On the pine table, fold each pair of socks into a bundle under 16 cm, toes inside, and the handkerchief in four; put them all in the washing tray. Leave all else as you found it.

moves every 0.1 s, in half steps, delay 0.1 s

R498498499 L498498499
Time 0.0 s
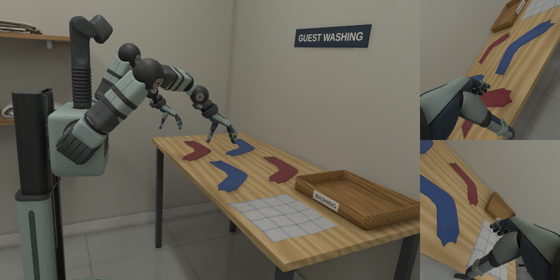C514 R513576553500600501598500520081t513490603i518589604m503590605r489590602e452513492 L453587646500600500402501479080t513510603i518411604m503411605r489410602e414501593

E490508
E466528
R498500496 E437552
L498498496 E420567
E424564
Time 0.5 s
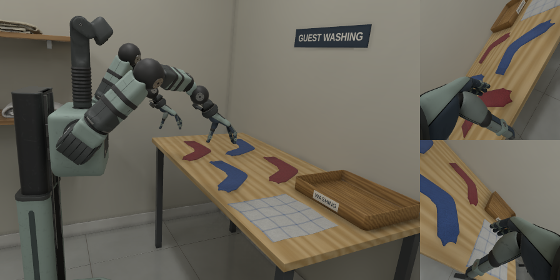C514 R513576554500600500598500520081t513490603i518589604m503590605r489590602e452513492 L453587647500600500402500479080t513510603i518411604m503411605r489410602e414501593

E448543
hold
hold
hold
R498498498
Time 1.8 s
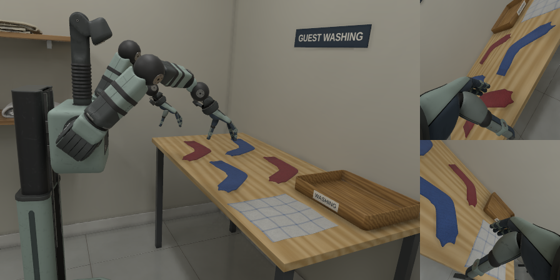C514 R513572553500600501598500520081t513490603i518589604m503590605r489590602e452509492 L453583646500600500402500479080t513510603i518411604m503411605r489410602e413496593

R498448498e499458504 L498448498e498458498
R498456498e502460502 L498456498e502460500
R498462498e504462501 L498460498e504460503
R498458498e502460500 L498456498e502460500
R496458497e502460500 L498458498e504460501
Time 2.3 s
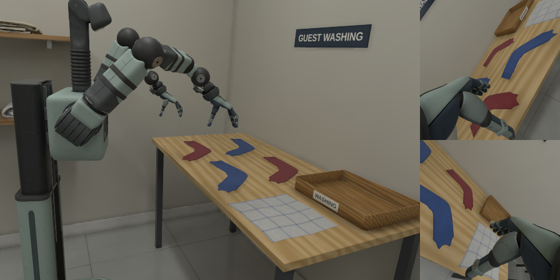C514 R513559553500600501598500520081t513490603i518589604m503590605r489590602e451497492 L453570646500600500402500479080t513510603i518411604m503411605r489410602e413485592

R496458497e502460502 L496458497e504460501
R498460498e504462503 L496458497e504460503
R498458498e504462503 L498456498e502460500
R498464498e504464501 L498462498e505462503
R498474498e506468501 L498474498e509468508
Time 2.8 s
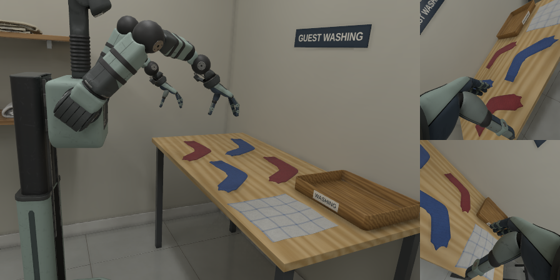C514 R513548553500600501598500520081t513490603i518589604m503590605r489590602e451485492 L453559646500600500402500479080t513510603i518411604m503411605r489410602e413473592

hold
hold
hold
hold
hold
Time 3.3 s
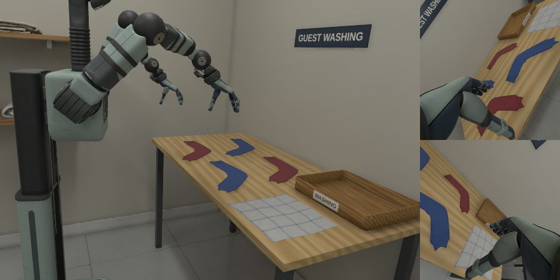C514 R513545554500600501598500520081t513490603i518589604m503590605r489590602e452481492 L453556647500600500402500479080t513510603i518411604m503411605r489410602e414469593

R492512488500496500500t500502501i500498501m500498500r500498500 L516508483500502500500t500498501i500502501m500502500r500502500
R486530479500490500500t500505501i500495501m500494500r500495500 L539522467500506500500t500495501i500505501m500506500r500506500
R484546470500486500500t500508501i500492501m500491500r500492500 L561534453502510500500t500492501i500508501m500509500r500509500
R483554466502482500500t500510500i500490500m500490500r500490500 L573540443502510500500t500490500i500510500m500510500r500510500
R479558465502482500500t500510500i500490500m500490500r500489500 L576544438500510500500t500490500i500510500m500510500r500510500
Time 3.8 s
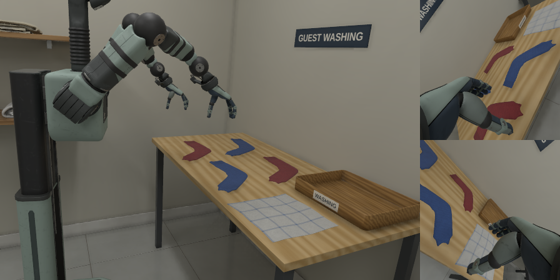C514 R510552549500600500596499527073t513496605i518582606m503582605r490583602e454482486 L463562639500600501401500484072t513504605i518418606m503418605r489418602e419472591

R477558465500482500500t500511500i500490500m500490500r500489500 L576544440500512498500t500489500i500510500m500510500r500510500
R476556467500480500500t500505500i500498500m500498500r500494500 L575544442500512498500t500489500i500510500m500511500r500511500
R476558467500480500500t501519499i500490500m500495500r500496500 L575546442500510500500t500489500i500511500m500511500r500511500e535530489
R477558465500482500500t500502500i500498500m500497500 L576546440500510500500t500496500i500502500m500501500r500506500e524522505
R477558465500482500500t500507500i500495500m500496500 L576542440500512498500t501483497i500509499m500504499r500505500e527526508
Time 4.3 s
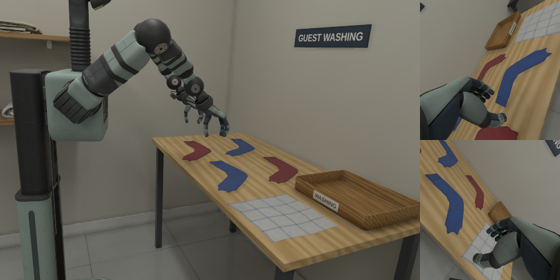C514 R505568540501600501590499544043t513514604i518568606m503572605r490571602e458487473 L485575623500600500400500495040t513487605i518435606m503434605r490434602e431480584

R476558467500482500500t499494500i500502500r500499500 L575542442500512498500t499500500i500503500m500503500r500502500e531532508
R478556467500482500500i500501500 L577544442500512500500t500499500i500503500m500505500r500502500e536540503
R478556467500482500500 L577544442500510500500t500492499i500506499m500503500e541548498
R478558467500482500500t500498500 L575546442500512498500t502477494i500513497m500505499e538548506
R478558467502482500500 L575544444500512498500t500503500i500498500m500501500e537554510
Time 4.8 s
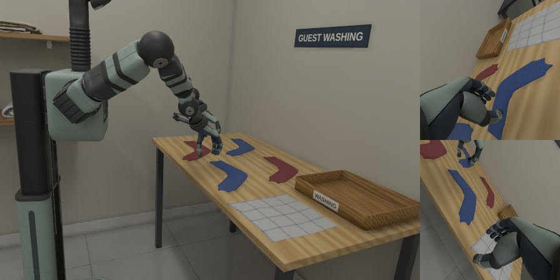C514 R500584531501600500581499559047t512510604i518569606m503569605r490570602e461495462 L506587607500600500400500505024t513477603i518442605m503438605r490438602e439489585

R478554469502482500500 L570540449500510498500
R482542476500486500500 L556532456500508500500t499514503m500498501
R487530483500490500500 L539524467500506500500
R489514492500494500500 L519512486
R494502499
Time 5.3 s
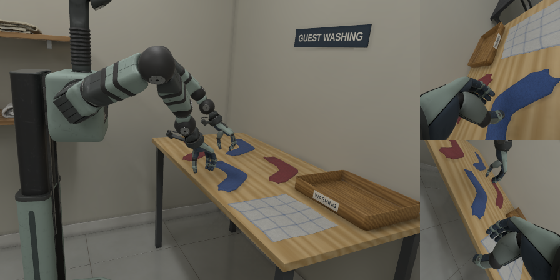C514 R496596524500600501573499569047t512509604i518569606m503569605r490570602e463504453 L522596596500600500401500513032t512483604i518438605m503438606r490438602e447502585

hold
hold
L498498500
hold
L498498500
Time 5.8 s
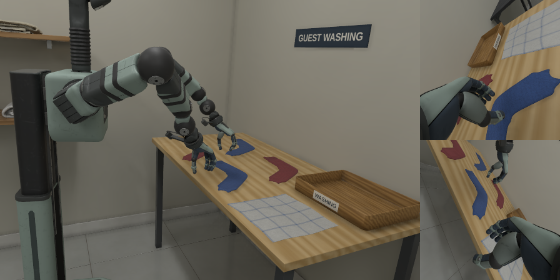C514 R496596524501600501572499569047t512509604i518569606m503569605r490570602e463505452 L522596596500600500401500513032t512484605i518438605m503438606r490438602e447502585

hold
L496496501
hold
hold
R498498502
Le501500516
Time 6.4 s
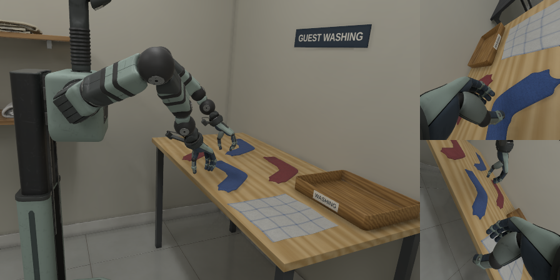C514 R496596524500600501572499569047t512509604i518569606m503569605r490570602e463505452 L522596596500600500401500513032t512484605i518438605m503438606r490438602e447502585

Le498496538
Le495494556
Le491498562
L498498500e491504562
Le492510560
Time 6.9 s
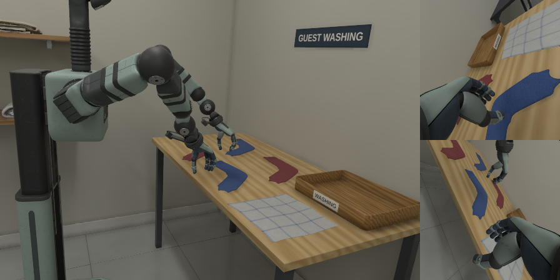C514 R496596524500600501572499569047t512509604i518569606m503569605r490570602e463505452 L522596596500600500401500513032t512484605i518438605m503438606r490438602e445500595

Le492514560
L498498500498502500500e492520558
Le493526556
L498498502500500498500e493530552
Le494534550
